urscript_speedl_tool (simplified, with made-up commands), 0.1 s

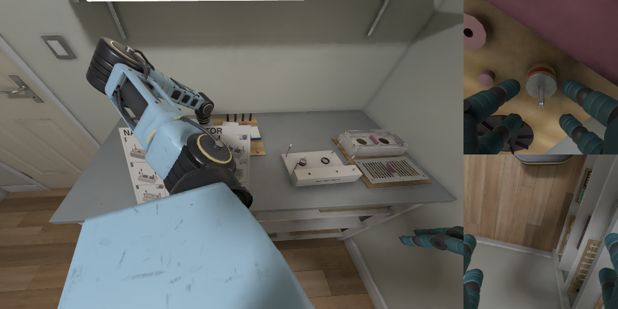R 349 303 8, 0 100 0, -30 0 95, 112, tips 19 -66 131, 19 66 131, -19 66 131, -19 -66 131. L -140 541 583, -12 98 17, -81 0 -58, 36, tips 19 26 131, 19 -26 131, -19 -26 131, -19 26 131. Base. Head 72 49. Camera 578, 0 75 66, 100 0 0

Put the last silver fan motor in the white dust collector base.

right: speedl(in_tool([0.000, 0.000, 0.000, 0.00, 0.00, 0.00]), a=5)
right: rq_move(0)
right: set_thumb([0.000, 0.000, 0.000])
right: set_index([0.000, 0.000, 0.000])
right: set_middle([0.000, 0.000, 0.000])
right: set_ring([0.000, 0.000, 0.000])
left: speedl(in_tool([0.000, 0.000, 0.000, 0.00, 0.00, 0.00]), a=5)
left: rq_move(172)
left: set_thumb([0.000, 0.000, 0.000])
left: set_index([0.000, 0.000, 0.000])
left: set_middle([0.000, 0.000, 0.000])
left: set_ring([0.000, 0.000, 0.000])
set_base([0.000, 0.000, 0.00])
set_head([0.00, 0.00])
